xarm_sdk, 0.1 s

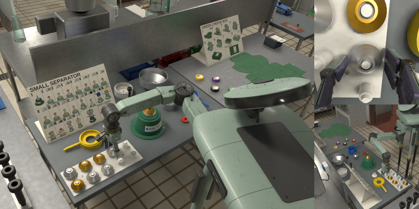R 517 418 34, 0 0 -100, 92 39 0, 66. Base. Camera -403 522 1130, 72 -25 -65, -26 -96 8
arm.set_servo_cartesian([516.6, 418.1, 33.8, -180.0, 0.1, 113.1])
arm.set_gripper_position(464)
base.move(0.0, 0.0, 0.0)

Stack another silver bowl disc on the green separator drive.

arm.set_servo_cartesian([516.7, 418.1, 33.8, -180.0, 0.0, 113.1])
arm.set_gripper_position(379)
base.move(-0.1, 0.0, 0.0)
